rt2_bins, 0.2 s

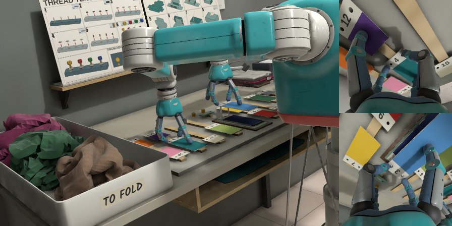R 440 -67 85, 0 0 -100, 21 98 0, 41, tips 0 -25 123, 75 0 122, 0 29 123, -75 0 122. L 477 181 33, 1 -1 -100, -20 -98 0, 42, tips 0 27 122, 75 0 121, 0 -28 122, -81 0 120. Base. Camera -318 1101 456, 63 -73 -27, -77 -62 -13

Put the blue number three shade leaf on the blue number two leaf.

0 129 127 126 128 128 128 201 128 128 128 128 128 128 128 128 128 128 128 128 128 128 128 128 128 128 200 128 128 128 128 128 128 128 128 128 128 128 128 128 128 128
